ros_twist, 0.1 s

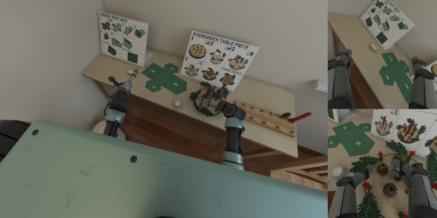R 589 -148 100, 72 40 -57, 49 -87 0, 37, tips 0 -28 146, 12 27 147, -12 26 146. L 514 331 211, 86 34 -38, 49 -73 47, 126, tips 0 75 145, 12 -74 147, -12 -74 147. Base. Camera 114 15 735, 45 11 -89, 24 -97 0

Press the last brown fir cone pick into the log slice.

right_twist: {linear: {x: -0.032, y: -0.122, z: 0.109}, angular: {x: 0.00, y: 0.00, z: -0.32}}
right_gripper: {position: 0.037}
right_thumb: {thumb_x: 0.000, thumb_y: 0.000, thumb_z: 0.000}
right_index: {index_x: 0.000, index_y: 0.000, index_z: 0.000}
right_middle: {middle_x: 0.000, middle_y: 0.000, middle_z: 0.000}
left_twist: {linear: {x: 0.000, y: 0.000, z: 0.000}, angular: {x: 0.00, y: 0.00, z: 0.00}}
left_gripper: {position: 0.126}
left_thumb: {thumb_x: 0.000, thumb_y: 0.000, thumb_z: 0.000}
left_index: {index_x: 0.000, index_y: 0.000, index_z: 0.000}
left_middle: {middle_x: 0.000, middle_y: 0.000, middle_z: 0.000}
cmd_vel: {linear: {x: 0.000, y: 0.000}, angular: {z: 0.00}}
